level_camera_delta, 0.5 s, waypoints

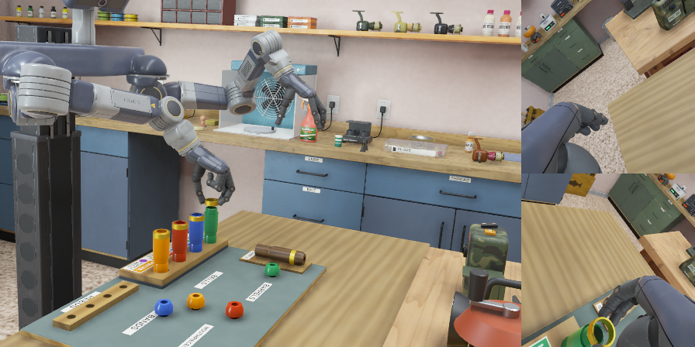R -99 366 1336, 2 100 0, 99 -2 11, 29, tips 15 24 124, 24 69 125, 6 68 125, -10 43 56, -22 42 51. L 117 196 1552, -1 100 0, -95 -1 32, 96, tips 15 12 123, 21 -106 124, 4 -106 125, -13 -107 122, -28 -104 102. Base. Camera 511, 1 22 98, 100 -6 0

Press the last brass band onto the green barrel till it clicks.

R499506500500500500486t502518495i499492498m501492497r500500500l501499500 L500500500 B500500500
